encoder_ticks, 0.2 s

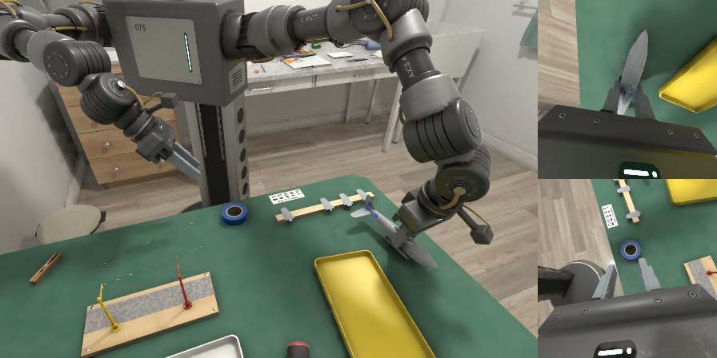R joints 100 -9 -101 83 -39 21 -110, 421 234 143, -24 59 -77, 84 52 13, 40. L joints -55 125 -6 68 -40 52 -34, 382 694 40, -18 -18 -97, 71 -70 0, 24. Torso joints 637. Camera 886 571 512, -76 -27 -59, -33 95 0
3183,1945,904,2998,1606,2285,796,40,1426,3466,1981,2822,1588,2634,1659,24,637

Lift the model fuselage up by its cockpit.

3183,1938,904,2989,1606,2288,796,40,1492,3489,1944,2844,1554,2656,1647,19,637
